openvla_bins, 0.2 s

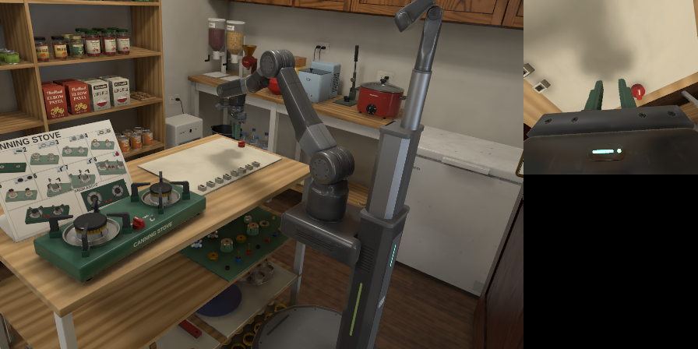R -123 -185 1907, -6 91 42, -44 -40 80, 26. Base. Camera 732, 7 -91 -42

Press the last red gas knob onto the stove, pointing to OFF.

138 121 163 128 118 124 60 128 128 128
